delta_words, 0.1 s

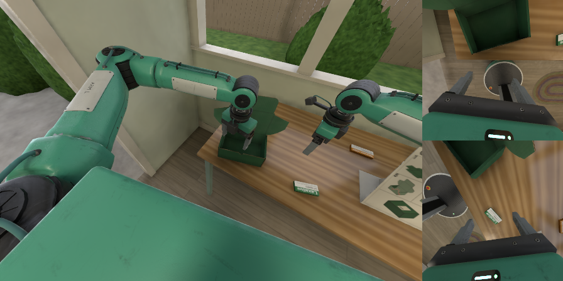R 384 432 317, 0 100 0, 69 0 73, 90. L 92 434 340, 0 100 0, 74 0 -67, 91. Base. Camera 684, 0 79 61, 100 0 0

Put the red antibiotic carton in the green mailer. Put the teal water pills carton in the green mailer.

R left 1 L left 1 tipaway 0 B505489493
